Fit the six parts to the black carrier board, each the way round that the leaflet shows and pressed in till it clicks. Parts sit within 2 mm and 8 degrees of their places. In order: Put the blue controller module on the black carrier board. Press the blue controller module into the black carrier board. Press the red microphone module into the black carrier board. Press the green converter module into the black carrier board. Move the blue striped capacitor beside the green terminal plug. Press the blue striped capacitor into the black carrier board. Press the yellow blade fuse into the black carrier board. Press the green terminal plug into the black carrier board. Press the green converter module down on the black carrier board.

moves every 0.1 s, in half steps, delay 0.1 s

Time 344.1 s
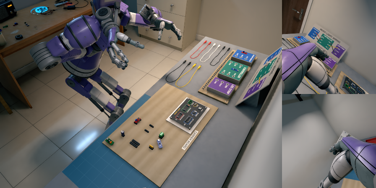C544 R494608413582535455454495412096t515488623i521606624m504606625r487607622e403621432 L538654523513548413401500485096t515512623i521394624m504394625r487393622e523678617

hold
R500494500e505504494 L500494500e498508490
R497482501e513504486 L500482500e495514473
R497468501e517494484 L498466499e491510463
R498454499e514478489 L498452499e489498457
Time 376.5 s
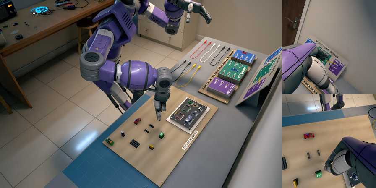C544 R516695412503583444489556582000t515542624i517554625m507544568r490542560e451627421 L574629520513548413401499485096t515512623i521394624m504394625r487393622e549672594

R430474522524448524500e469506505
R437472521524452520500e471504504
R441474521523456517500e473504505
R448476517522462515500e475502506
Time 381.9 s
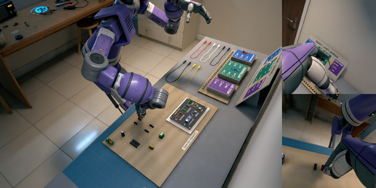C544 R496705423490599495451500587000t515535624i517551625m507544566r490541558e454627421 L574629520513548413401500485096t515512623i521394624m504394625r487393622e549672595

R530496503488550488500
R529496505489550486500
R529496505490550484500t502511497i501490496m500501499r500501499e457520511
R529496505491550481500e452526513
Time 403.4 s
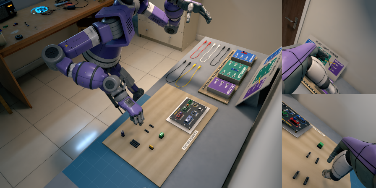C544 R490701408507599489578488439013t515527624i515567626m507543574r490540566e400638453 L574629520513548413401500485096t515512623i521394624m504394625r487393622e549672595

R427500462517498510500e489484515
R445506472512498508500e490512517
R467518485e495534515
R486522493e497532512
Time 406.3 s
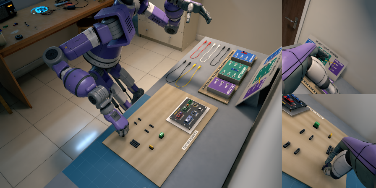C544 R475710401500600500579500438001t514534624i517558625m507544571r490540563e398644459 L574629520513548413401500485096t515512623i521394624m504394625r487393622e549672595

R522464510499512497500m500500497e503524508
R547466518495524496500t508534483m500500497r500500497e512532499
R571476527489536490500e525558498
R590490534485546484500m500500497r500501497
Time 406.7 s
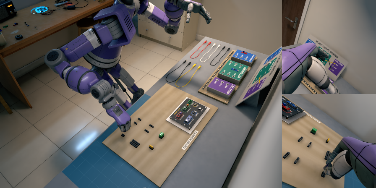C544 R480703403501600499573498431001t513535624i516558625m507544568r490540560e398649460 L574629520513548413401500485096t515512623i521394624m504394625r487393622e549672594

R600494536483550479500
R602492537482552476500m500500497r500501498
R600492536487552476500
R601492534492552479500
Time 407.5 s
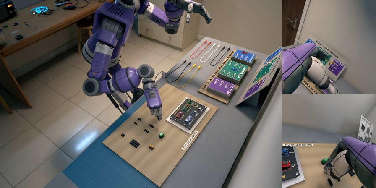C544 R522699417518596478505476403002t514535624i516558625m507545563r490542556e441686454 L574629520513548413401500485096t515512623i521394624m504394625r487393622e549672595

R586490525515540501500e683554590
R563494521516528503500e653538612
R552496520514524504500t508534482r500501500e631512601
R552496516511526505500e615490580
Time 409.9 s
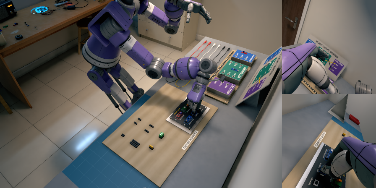C544 R566704431502600497437499422002t522534624i516558625m507545562r490543555e517680486 L574629521513548413401500485096t515512623i521394624m504394625r487393622e549672595

R501524503t496523491i505476489m500500501
R499528502t498528488i505474487
R499530502t501532486i503472485r500500501
R496532503t503536483i506470483
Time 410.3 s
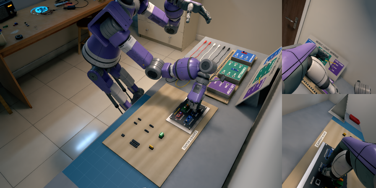C544 R566705431503600496437499422004t516531624i516555624m507546562r490543555e517681485 L574629521513548413401500485096t515512623i521394624m504394625r487393622e549672595

R496532505t503538482i506469483
hold
R495528502
R495522502
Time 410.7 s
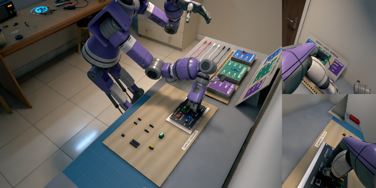C544 R566705431503600496437499422004t516531624i517554624m507546562r490543556e517681485 L574629521513548413401500485096t515512623i521394624m504394625r487393622e549672595

R495518502
R496514500
R496508500
R496506500
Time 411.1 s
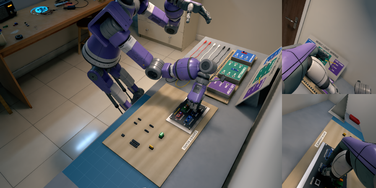C544 R566704431503600497437499422004t516531624i517554624m507546562r490543556e517681485 L574629521513548413401500485096t515512623i521394624m504394625r487393622e549672595

R496506500
Ri506468481
hold
hold
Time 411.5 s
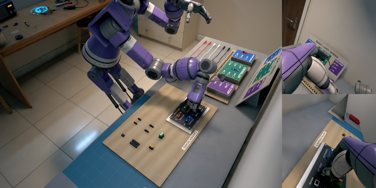C544 R566704431503600497437499422004t516532624i517555625m507546562r490543556e517681485 L574629521513548413401500485096t515512623i521394624m504394625r487393622e549672594

R497504501e503498508
R497500501e505498509
R497496501e505496509
R496492503501500503500e507496508
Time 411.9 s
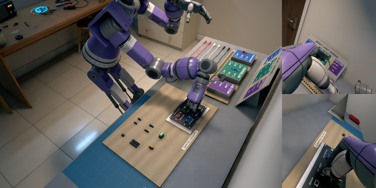C544 R565704431502600497437500422003t516532624i517555625m507546562r490543556e517681486 L574629520513548413401500485096t515512623i521394624m504394625r487393622e549672595

R496490503e507494508
R499492502502500501500t505533485i506470482e506496505
Rt507524491i504476488m500500499r500500499
Rt508516495i502484493
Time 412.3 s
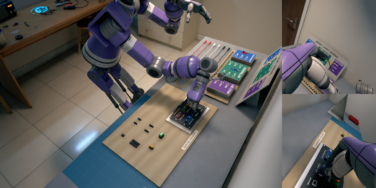C544 R565702431502600498437500422002t511534623i517555625m507546562r490543556e518680487 L574629521513548413401500485096t515512623i521394624m504394625r487393622e549672595

R500500500
Rt508516495i503484493
Rt505517495m500500501
Re510494520
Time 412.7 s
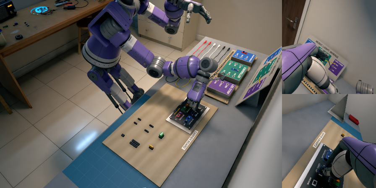C544 R565702431502600499437500422004t516532624i517555625m507546562r490543555e518680487 L574629520513548413401500485096t515512623i521394624m504394625r487393622e549672594

Re520486538
Rt502519494i501482492r500500501e522482543
Rt502517494i501484493e522478543
Re522476541
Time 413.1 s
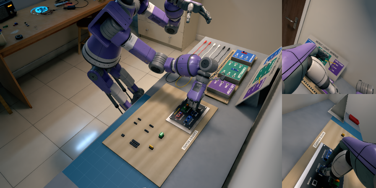C544 R565702431502600499437500422004t516532624i516555625m507546563r490543555e521677493 L574629521513548413401500485096t515512623i521394624m504394625r487393622e549672594

hold
hold
hold
R500486500
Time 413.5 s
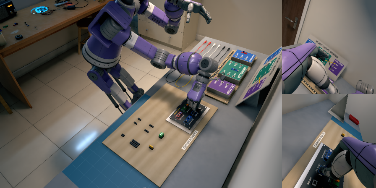C544 R565702431502600499437500422004t516532624i516555625m507546563r490543556e524674499 L574629520513548413401500485096t515512623i521394624m504394625r487393622e549672595

R496474498t502517495e499502488
R485472495500488500500e483520483
R469482490500476500500e466540484
R458492487501464498500e448554480
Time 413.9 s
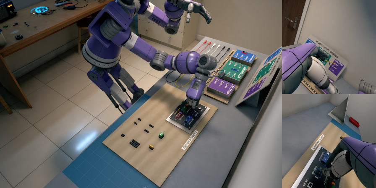C544 R563697431502600498442500419004t516531624i516555625m507546563r490543556e523676497 L574629520513548413401500485096t515512623i521394624m504394625r487393622e549672595

R448502484503456499500t502521493i504481491e430564470
R446504483504452497500t502525491i504477489e422562459
R446506483504452497500t503528489i505474487e417554455
R444506483503452499500t503532487i506471484e420544463
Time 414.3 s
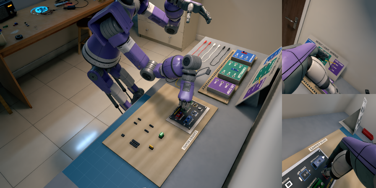C544 R552697427503600501471502404003t516532624i517555625m507546563r490543556e510688491 L574629520513548413401499485096t515512623i521394624m504394625r487393622e549672595

R444506483503452499500t504534484i506468481
R444506483504452497500t505536483i507467480
R444506483503452499500t505536483i507466479
R444506483504454500500
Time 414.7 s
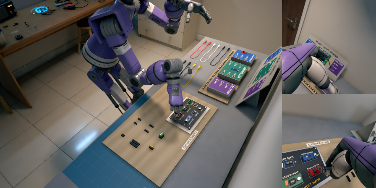C544 R540699424504600504507503400002t515533624i517555625m507546563r490543556e494696485 L574629521513548413401500485096t515512623i521394624m504394625r487393622e549672595

R442506482504452500500
R444504483503452499500e425512458
R446502483503454499500e407504443
R444500483504452500500e406496442
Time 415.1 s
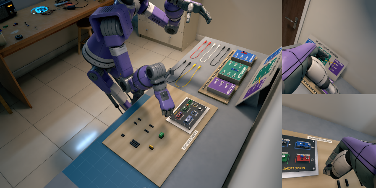C544 R528700420502600507541505409002t515533624i517554625m507546563r490543556e480700479 L574629521513548413401499485096t515512623i521394624m504394625r487393622e549672595

R448498484504452500500t506533485i506469482e427492459
R448502484504454500500t506528489i505474486r500500499
R452504484504458500500t506531486i506471483
R459514488504464502500t507535484i507467481
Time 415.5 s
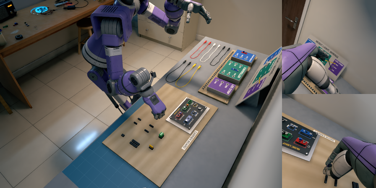C544 R516700417499600509570508429002t515533624i517554625m507546563r490543556e463699470 L574629521513548413401500485096t515512623i521394624m504394625r487393622e549672594

R469526490502474501500t506536483i507466479
R485532495502486501500r500500501
R494530499t507536483
R500518500t507533485i507469482
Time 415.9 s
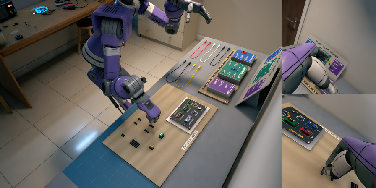C544 R511705415496599511581509441002t515533624i517554625m507546563r490543555e456698469 L574629520513548413401500485096t515512623i521394624m504394625r487393622e549672594

R500508500500500500500t506526490i505475487m500500499r500500499
Rt504518494i503483492
Rt504517495i503483493
R500500500498500499500
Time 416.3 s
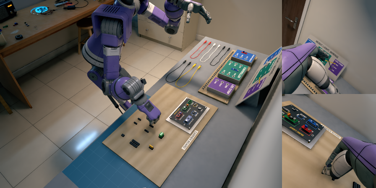C544 R511707415496599510581509442003t516532625i516555625m507546562r490543555e455698470 L574629520513548413401500485096t515512623i521394624m504394625r487393622e549672594

R502504501497500496500i503483493m500499501r500500501
R502506501498500495500
R500508500498500495500
R500508500
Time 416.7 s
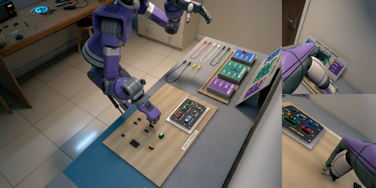C544 R511707415499600509581506442003t517532625i516555625m507545563r490543556e454699472 L574629520513548413401500485096t515512623i521394624m504394625r487393622e549672594

R500508500t501518494
R500510500
R500508500
R500506500
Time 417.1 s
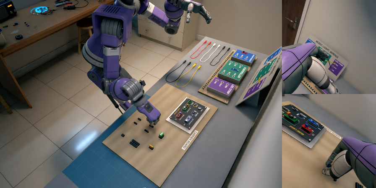C544 R511709415500600509581505442003t517532625i516555625m507545563r490543556e454699473 L574629520513548413401500485096t515512623i521394624m504394625r487393622e549672594

R500506500
hold
R500502500
hold
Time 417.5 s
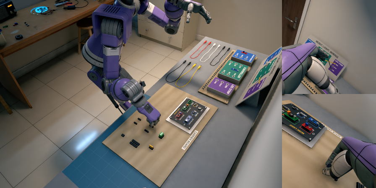C544 R511710415500600509581505441003t517532625i516555625m507545563r490543556e454700474 L574629520513548413401500485096t515512623i521394624m504394625r487393622e549672594

hold
Rt501509498i502491497
Rt500499500i500499500
Ri500501500
